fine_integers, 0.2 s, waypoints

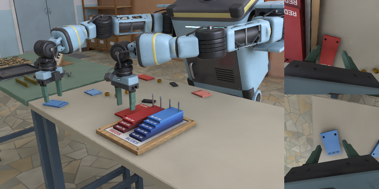R 641 -439 37, -1 -1 -100, -96 -28 1, 69. L 523 -111 38, 0 -1 -100, -10 -100 1, 69. Base. Camera 1211 630 434, -68 -65 -33, -68 74 -5
64126,-43937,3682,25009,-18724,-20,6890,52318,-11133,3785,31292,-1548,-30,6899,0,0,0

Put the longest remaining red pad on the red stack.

64124,-43943,3716,25022,-18703,-4,6890,52351,-11021,3741,31291,-1545,-31,6899,-4,1,0
